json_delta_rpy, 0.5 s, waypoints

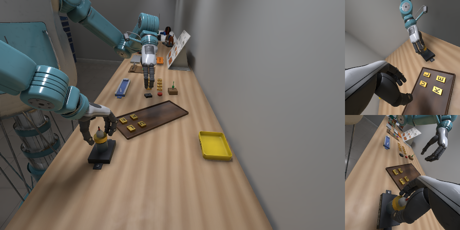R 425 -7 74, 0 0 -100, 7 100 0, 45, tips 15 17 124, 21 77 125, 4 77 125. L 429 243 170, 0 0 -100, -66 76 0, 33, tips 15 -22 125, 21 -70 125, 4 -71 125. Base. Camera 776 -279 423, -33 78 -53, 89 45 9

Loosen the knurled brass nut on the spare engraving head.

{"right": {"position": {"x": 1.2, "y": 2.9, "z": 0.6}, "rotation": {"roll": 0.3, "pitch": -0.1, "yaw": -30.7}, "thumb": {"thumb_x": 0.2, "thumb_y": 0.1, "thumb_z": 0.0}, "index": {"index_x": -0.1, "index_y": 0.5, "index_z": 0.1}, "middle": {"middle_x": 0.0, "middle_y": 0.1, "middle_z": 0.0}}, "left": {"position": {"x": -0.2, "y": -0.2, "z": 0.2}, "rotation": {"roll": -0.1, "pitch": 0.0, "yaw": 0.1}, "grip": 0.34, "thumb": {"thumb_x": -0.5, "thumb_y": -0.2, "thumb_z": -0.3}, "index": {"index_x": 0.0, "index_y": 0.5, "index_z": 0.3}, "middle": {"middle_x": 0.0, "middle_y": 0.6, "middle_z": 0.2}}, "base": {"forward": -0.1, "left": -0.1, "turn_left": 0.0}}
